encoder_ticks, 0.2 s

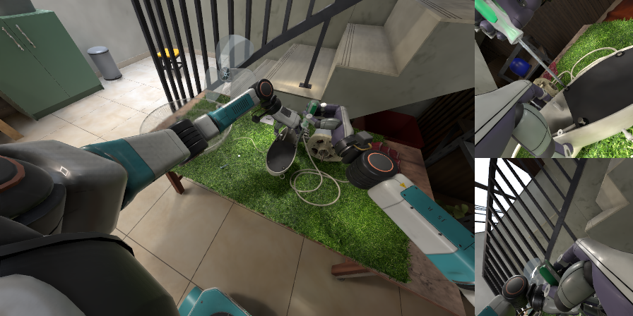R joints 60 31 -64 99 -40 -9 167, 631 88 272, 11 99 -10, 96 -8 28, 10, tips 15 33 121, 20 60 122, 4 55 120, -11 56 119, -27 56 107. L joints 62 24 -33 61 81 -72 -75, 697 130 94, 20 -15 -97, -13 97 -18, 71, tips 15 -7 122, 21 -96 121, 3 -89 123, -13 -87 119, -28 -88 105. Torso joints 185. Camera 175 42 544, 53 35 -77, 55 -84 0
2732,2403,1317,3171,1596,1946,3942,10,15,33,121,20,60,122,4,55,120,-11,56,119,-27,56,107,2754,2322,1673,2743,2973,1232,1193,71,15,-7,122,21,-96,121,3,-89,123,-13,-87,119,-28,-88,105,185

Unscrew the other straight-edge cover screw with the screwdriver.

2720,2393,1277,3235,1581,1728,3933,0,16,62,107,20,47,118,5,47,117,-11,52,117,-27,56,108,2753,2322,1674,2744,2974,1233,1192,56,17,-21,122,21,-91,122,4,-81,123,-12,-86,119,-28,-88,105,185
